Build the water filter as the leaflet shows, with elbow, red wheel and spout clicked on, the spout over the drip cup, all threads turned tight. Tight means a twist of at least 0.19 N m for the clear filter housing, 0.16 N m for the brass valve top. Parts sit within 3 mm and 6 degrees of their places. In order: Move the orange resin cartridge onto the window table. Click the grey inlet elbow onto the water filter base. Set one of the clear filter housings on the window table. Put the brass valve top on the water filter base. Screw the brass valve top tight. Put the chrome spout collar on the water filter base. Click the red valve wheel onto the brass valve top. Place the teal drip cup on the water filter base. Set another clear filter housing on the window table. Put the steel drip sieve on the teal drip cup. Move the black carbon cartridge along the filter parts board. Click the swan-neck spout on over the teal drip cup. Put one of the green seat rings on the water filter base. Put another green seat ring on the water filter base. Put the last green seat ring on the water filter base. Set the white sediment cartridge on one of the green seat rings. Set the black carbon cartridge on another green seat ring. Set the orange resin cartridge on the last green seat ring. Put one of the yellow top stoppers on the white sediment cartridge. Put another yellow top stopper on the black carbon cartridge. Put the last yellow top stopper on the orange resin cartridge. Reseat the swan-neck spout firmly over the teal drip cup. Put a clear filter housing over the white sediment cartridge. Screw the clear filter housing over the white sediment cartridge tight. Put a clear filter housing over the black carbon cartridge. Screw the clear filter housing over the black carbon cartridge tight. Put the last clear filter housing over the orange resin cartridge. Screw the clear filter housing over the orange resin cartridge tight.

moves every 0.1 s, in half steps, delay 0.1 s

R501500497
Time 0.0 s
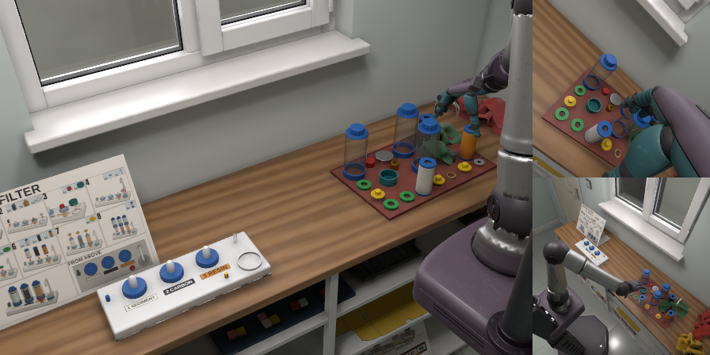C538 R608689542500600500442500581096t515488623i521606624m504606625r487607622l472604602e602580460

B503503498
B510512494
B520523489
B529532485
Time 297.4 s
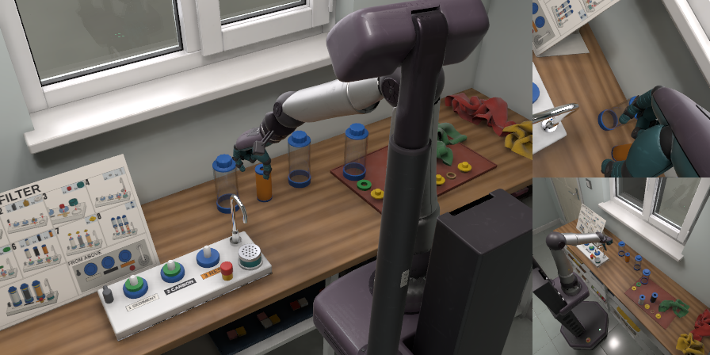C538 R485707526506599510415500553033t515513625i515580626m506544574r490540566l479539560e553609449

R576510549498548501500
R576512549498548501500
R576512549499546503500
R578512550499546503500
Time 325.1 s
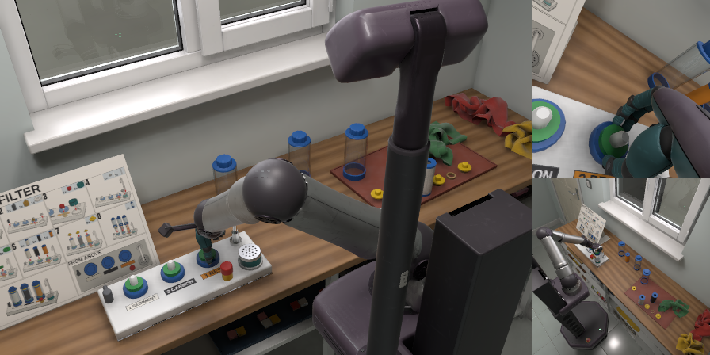C538 R453751502500600500477500597043t515516624i524574626m506575625r490543556l478542551e497639421

Rt500498500i500505500m500505500r500499505l501498505
Rr500499504
R503488501t500497500i500504500m500504500r500500507l500500502
R503470501r500499505l500501503
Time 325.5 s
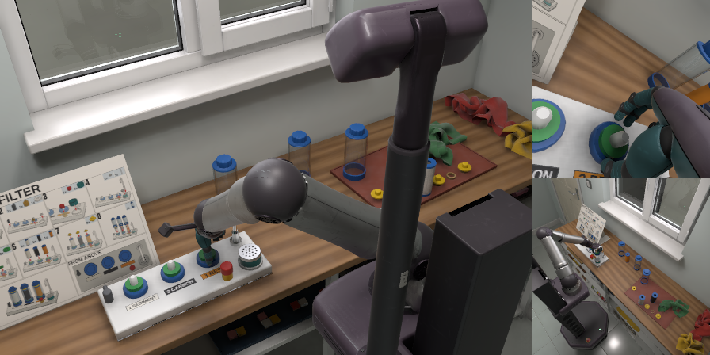C538 R453751502500600500477500597051t515514624i524580626m506580625r490541561l479539555e497639421

R503442501i500503500r500500504
R504412500l500500503
R506390503
R512376509
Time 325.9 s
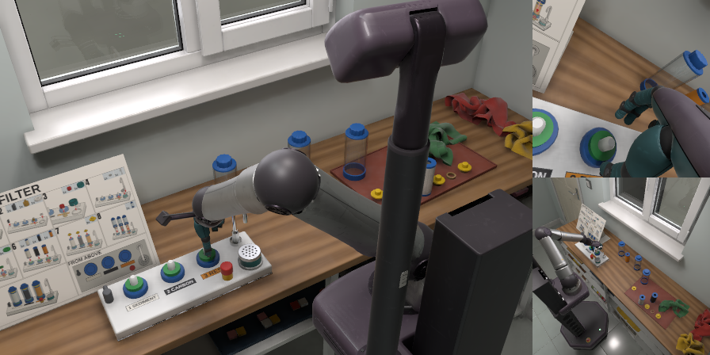C538 R453737502500600500477500597058t515510624i524583626m506583625r490540566l478540559e505632420

R521372521
R532374533500498500500
R545382548
R557394560500496500500l501500501
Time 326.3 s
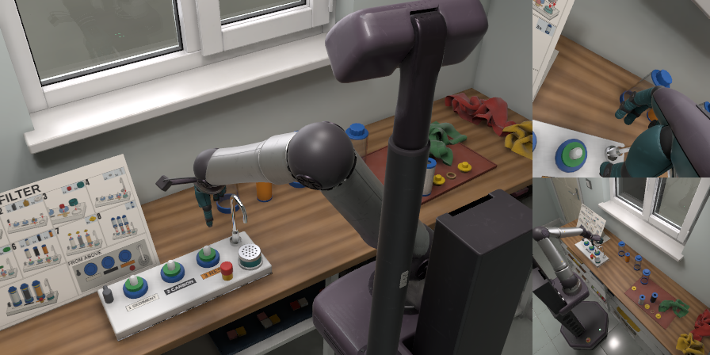C538 R456718506500600500476500597058t515510624i524583626m506584625r490540566l478539559e515624422

R571412570500496500500
R583432579500496500500
R593458585500494500500
R600482588500494500500
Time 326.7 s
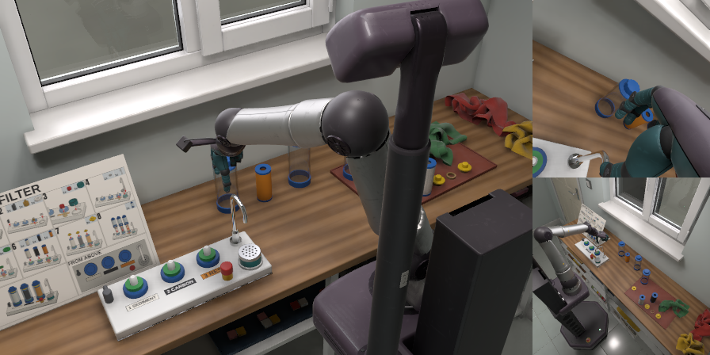C538 R468704518500600500474500597058t515510624i524583626m506584625r490540566l479539560e529615430

R603498587500494500500
R606508583500494500500
R607512577500494500500
R608514575500494500500
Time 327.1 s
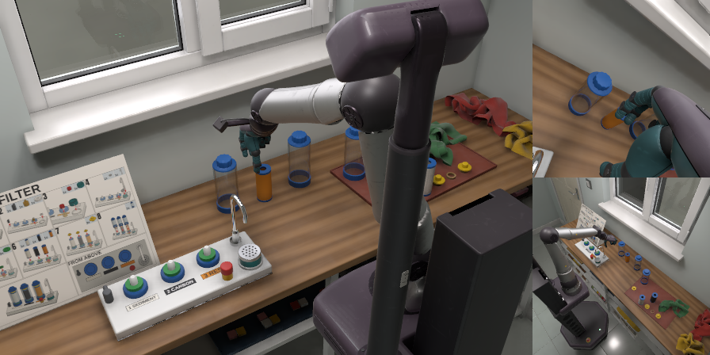C538 R485704533500600499470501595058t515510624i524583626m506584625r490540566l479539560e537612440

R611514571
R613514567503494501500
R616514564
R618514560501494502500
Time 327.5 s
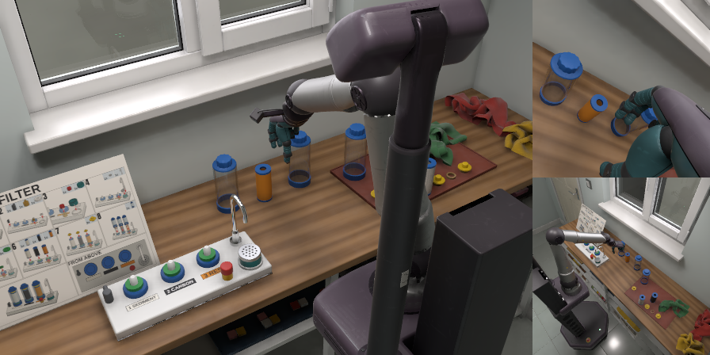C538 R504706546500600500467500594058t515510624i524583626m506584625r490540566l479539560e542611448

R619514557500494500500
R621514552500494500500
R621516549502494499500e515506547
R623516544502494499500
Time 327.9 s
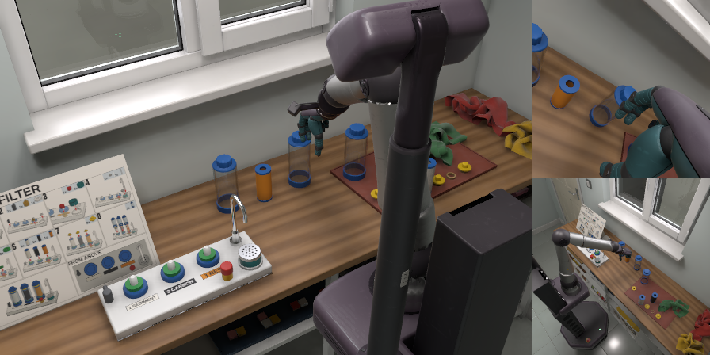C538 R524709556500600499464501593058t515510624i524583626m506584625r490540566l479539560e546611456

R625516540502494499500
R626514537500494500500
R628514532500494500500
R628514529500494500500
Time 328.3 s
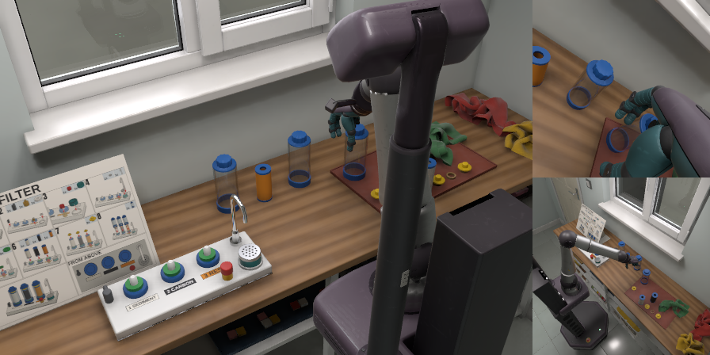C538 R545712563500600499461501592058t515510624i524583626m506584625r490540566l479539560e549612465

R630516524500494500500
R633514520500494500500
R635514516500494500500e533522559
R635514512500494500500e539524561
